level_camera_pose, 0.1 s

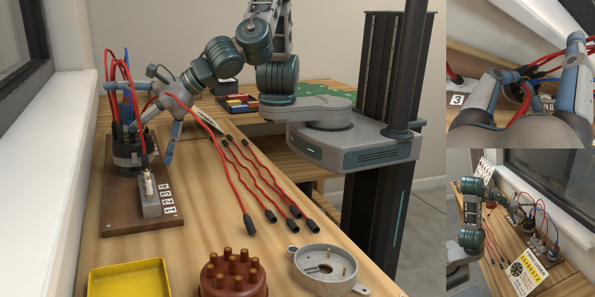R -209 268 862, -80 59 8, 14 6 99, 10, tips 0 -14 157, 111 0 149, 0 15 157, -111 0 149. Base. Camera 1283, -1 36 93, 100 2 0
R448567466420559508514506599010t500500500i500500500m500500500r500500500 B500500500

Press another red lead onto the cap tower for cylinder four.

R447567466420559508514506599000t500513493i494500504m500480488r506500504
